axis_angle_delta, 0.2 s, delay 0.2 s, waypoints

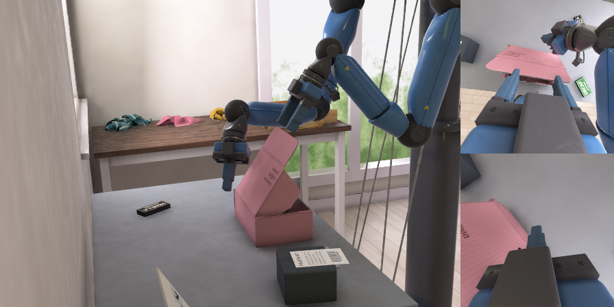R 630 -33 124, 40 42 -82, 73 -69 0, 0. L 467 29 290, 53 -13 -84, -23 -97 1, 70. Base. Camera 1246 1288 622, -42 -87 -27, -90 44 -5

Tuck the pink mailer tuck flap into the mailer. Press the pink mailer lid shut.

right position: -0.8 0.2 -1.9; rotation: 0.08 0.98 0.17 0.1
left position: 0.0 0.0 -1.9; rotation: 0.78 -0.60 0.21 0.3
base: 0.0 0.0 0.0
